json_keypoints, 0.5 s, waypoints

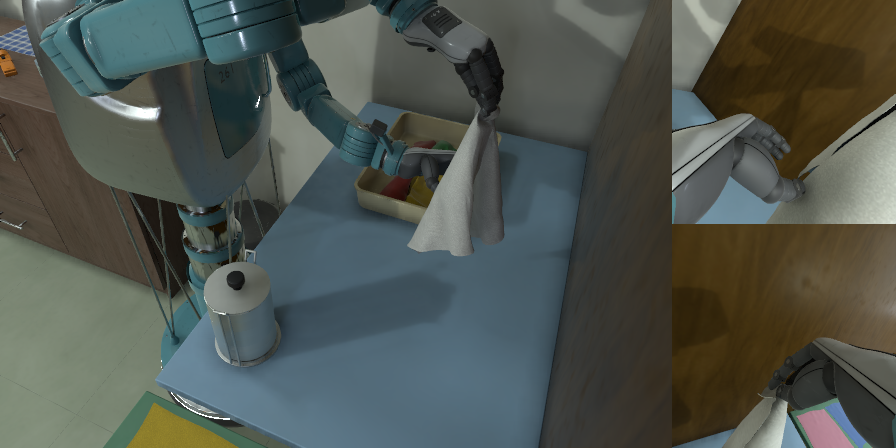R 555 -141 1222, 51 -2 -86, 55 -76 35, 0, tips 12 47 122, 26 47 123, 3 55 126. L 563 -83 1006, 64 -75 -17, -76 -65 -2, 43, tips 15 -18 124, 21 -76 126, 4 -76 126. Base. Camera 519 -775 1582, -19 69 -70, 97 26 0
{"right": {"points": [493.8, -137.8, 1325.3, 549.4, -133.0, 1218.6, 560.5, -148.2, 1225.5], "thumb": [12.4, 46.7, 121.7], "index": [25.9, 46.8, 123.3], "middle": [3.1, 54.8, 125.7]}, "left": {"points": [485.9, 7.1, 1026.6, 538.8, -103.1, 1005.7, 586.8, -62.2, 1006.8], "thumb": [14.8, -17.7, 124.4], "index": [21.3, -75.8, 125.6], "middle": [3.7, -75.8, 125.7]}, "base": [0.0, 0.0, 0.000]}

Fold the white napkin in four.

{"right": {"points": [493.9, -134.9, 1325.1, 549.5, -130.9, 1218.4, 560.3, -146.3, 1225.3], "thumb": [18.7, 65.7, 112.0], "index": [20.1, 37.2, 118.2], "middle": [4.3, 43.7, 120.2]}, "left": {"points": [489.3, -0.9, 1026.0, 542.2, -111.2, 1005.0, 590.3, -70.2, 1006.1], "thumb": [15.0, -17.9, 124.4], "index": [21.2, -75.9, 125.6], "middle": [3.7, -75.9, 125.7]}}
